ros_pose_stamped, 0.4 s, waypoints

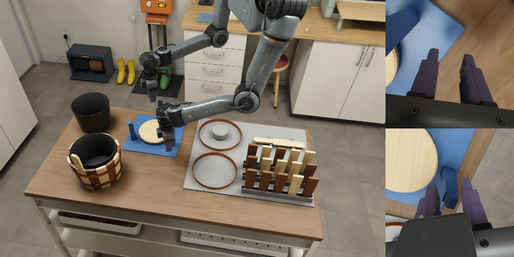R 439 -158 158, 0 1 -100, 7 -100 -1, 30. L 417 113 73, 0 -1 -100, 1 100 -1, 30. Base. Camera 579 1110 1155, -19 -69 -69, -96 26 1
right_pose: {position: {x: 0.4386, y: -0.1578, z: 0.1582}, orientation: {x: -0.999, y: -0.036, z: -0.001, w: 0.006}}
right_gripper: {position: 0.0300}
left_pose: {position: {x: 0.4171, y: 0.1134, z: 0.0734}, orientation: {x: 0.006, y: 1.000, z: -0.006, w: 0.001}}
left_gripper: {position: 0.0295}
base: {forward: 0.0000, left: 0.0000, turn_left: 0.000}

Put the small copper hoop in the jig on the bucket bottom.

right_pose: {position: {x: 0.3197, y: -0.1177, z: 0.2301}, orientation: {x: -0.999, y: -0.037, z: 0.002, w: 0.020}}
left_pose: {position: {x: 0.3669, y: 0.2019, z: 0.0744}, orientation: {x: 0.082, y: 0.996, z: -0.021, w: -0.002}}
base: {forward: 0.0001, left: -0.0001, turn_left: 0.000}
